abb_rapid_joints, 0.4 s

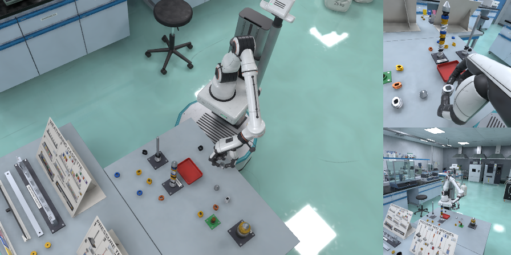R joints -50 14 111 -70 69 127, 544 317 102, 34 21 -92, 51 -86 -1, 11, tips 25 42 154, 25 88 156, 9 62 92, -14 58 82, -30 58 74. Torso joints 374. Base. Camera 1403 615 1805, -47 -28 -84, -61 79 8
MoveAbsJ [-49.6,13.7,111.3,-70.0,69.5,127.4], vmax, fine, tool0;
g_MoveTo 11.4;
Set_thumb [24.5,42.3,154.2];
Set_index [24.8,87.9,156.4];
Set_middle [9.3,62.0,92.2];
Set_ring [-13.9,58.2,82.0];
Set_little [-30.4,57.7,74.2];
Set_torso [373.8];
Set_base [0.0,0.0,0.0];

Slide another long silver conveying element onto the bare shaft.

MoveAbsJ [-40.0,3.0,116.0,-68.3,65.0,116.0], vmax, fine, tool0;
g_MoveTo 0.0;
Set_thumb [25.4,50.7,151.1];
Set_index [26.0,80.7,153.3];
Set_middle [9.6,63.6,89.8];
Set_ring [-14.5,59.6,80.2];
Set_little [-30.4,58.7,72.2];
